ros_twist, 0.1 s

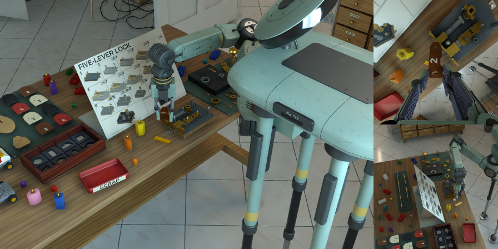R 545 121 913, 0 -1 -100, -67 -74 1, 31. Base. Camera -488 1015 1960, 56 -54 -63, -70 -71 0

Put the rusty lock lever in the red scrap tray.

twist: {linear: {x: -0.001, y: 0.261, z: 0.017}, angular: {x: -0.03, y: 0.00, z: 1.85}}
gripper: {position: 0.022}
cmd_vel: {linear: {x: 0.000, y: 0.000}, angular: {z: 0.00}}
